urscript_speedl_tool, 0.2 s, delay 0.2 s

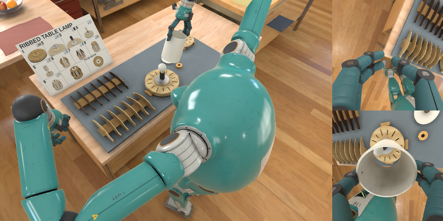R 70 650 919, -23 95 -20, 71 30 63, 92, tips 0 -57 146, 12 52 147, -12 52 147. L -342 657 375, -9 96 27, 41 -22 89, 12, tips 0 15 146, 12 -14 147, -12 -14 147. Base. Camera 953, 2 81 59, 100 -2 0

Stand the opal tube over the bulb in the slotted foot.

speedl(in_tool([0.052, -0.154, 0.068, -0.77, -0.23, -1.13]), a=5) # right
rq_move(98) # right
set_thumb([0.000, 0.000, 0.000]) # right
set_index([0.000, 0.000, 0.000]) # right
set_middle([0.000, 0.000, 0.000]) # right
speedl(in_tool([0.000, 0.000, 0.000, 0.00, 0.00, 0.00]), a=5) # left
rq_move(230) # left
set_thumb([0.000, 0.000, 0.000]) # left
set_index([0.000, 0.000, 0.000]) # left
set_middle([0.000, 0.000, 0.000]) # left
set_base([0.000, 0.000, 0.00])
